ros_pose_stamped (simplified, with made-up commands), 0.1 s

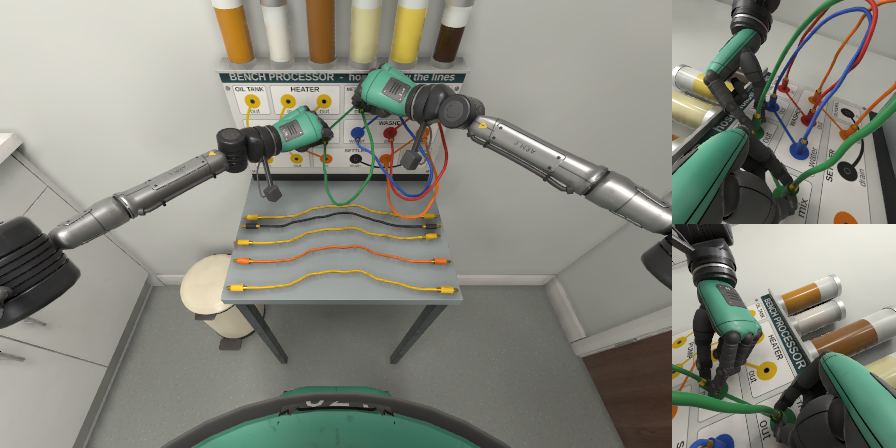R 652 -52 250, 70 28 -66, 21 80 56, 1, tips 8 34 124, 16 55 126, 7 45 63, -10 43 56, -22 42 51. L 650 29 169, 68 -36 -64, -11 82 -57, 1, tips 12 -36 124, 16 -58 125, 6 -45 62, -10 -43 56, -22 -42 51. Base. Head 0 50. Camera 101 0 578, 60 0 -80, 0 -100 0
right_pose: {position: {x: 0.6524, y: -0.0516, z: 0.2496}, orientation: {x: 0.211, y: 0.887, z: 0.237, w: 0.336}}
right_gripper: {position: 0.0010}
right_thumb: {thumb_x: 0.0081, thumb_y: 0.0343, thumb_z: 0.1241}
right_index: {index_x: 0.0161, index_y: 0.0551, index_z: 0.1259}
right_middle: {middle_x: 0.0068, middle_y: 0.0453, middle_z: 0.0628}
right_ring: {ring_x: -0.0101, ring_y: 0.0430, ring_z: 0.0563}
right_little: {little_x: -0.0217, little_y: 0.0417, little_z: 0.0511}
left_pose: {position: {x: 0.6501, y: 0.0292, z: 0.1690}, orientation: {x: -0.157, y: 0.892, z: -0.259, w: 0.335}}
left_gripper: {position: 0.0008}
left_thumb: {thumb_x: 0.0123, thumb_y: -0.0357, thumb_z: 0.1243}
left_index: {index_x: 0.0163, index_y: -0.0579, index_z: 0.1254}
left_middle: {middle_x: 0.0064, middle_y: -0.0452, middle_z: 0.0625}
left_ring: {ring_x: -0.0098, ring_y: -0.0429, ring_z: 0.0560}
left_little: {little_x: -0.0223, little_y: -0.0419, little_z: 0.0507}
base: {forward: 0.0000, left: 0.0000, turn_left: 0.000}
head: {pan: 0.002, tilt: 0.873}

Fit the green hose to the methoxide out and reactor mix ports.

right_pose: {position: {x: 0.6626, y: -0.0527, z: 0.2483}, orientation: {x: 0.212, y: 0.886, z: 0.237, w: 0.336}}
right_gripper: {position: 0.0000}
right_thumb: {thumb_x: 0.0141, thumb_y: 0.0593, thumb_z: 0.1141}
right_index: {index_x: 0.0205, index_y: 0.0316, index_z: 0.1151}
right_middle: {middle_x: 0.0068, middle_y: 0.0454, middle_z: 0.0627}
right_ring: {ring_x: -0.0102, ring_y: 0.0431, ring_z: 0.0560}
right_little: {little_x: -0.0214, little_y: 0.0412, little_z: 0.0514}
left_pose: {position: {x: 0.6592, y: 0.0302, z: 0.1687}, orientation: {x: -0.158, y: 0.892, z: -0.259, w: 0.335}}
left_gripper: {position: 0.0000}
left_thumb: {thumb_x: 0.0153, thumb_y: -0.0587, thumb_z: 0.1153}
left_index: {index_x: 0.0193, index_y: -0.0369, index_z: 0.1164}
left_middle: {middle_x: 0.0062, middle_y: -0.0449, middle_z: 0.0630}
left_ring: {ring_x: -0.0099, ring_y: -0.0430, ring_z: 0.0559}
left_little: {little_x: -0.0215, little_y: -0.0417, little_z: 0.0509}
base: {forward: -0.0002, left: 0.0000, turn_left: 0.000}
